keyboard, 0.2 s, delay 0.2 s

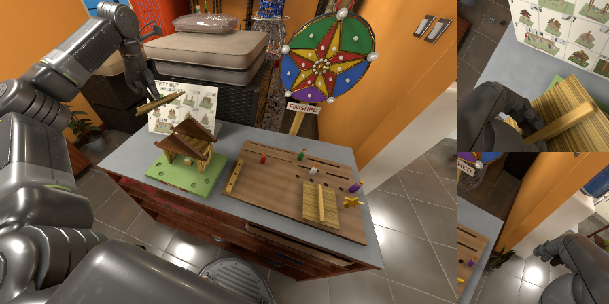R 504 146 145, 0 100 0, 50 0 87, 96, tips 15 -12 123, 21 106 124, 4 106 125, -13 107 122, -28 104 102. L -264 274 524, 39 85 -35, 63 -53 -58, 9, tips 15 -33 124, 25 -57 126, 6 -57 125, -10 -43 56, -22 -41 51. Base. Head 20 46. Camera 607, 0 73 68, 100 0 0

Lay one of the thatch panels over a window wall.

L> a15 f22 w6 k1 q7 l2 x9
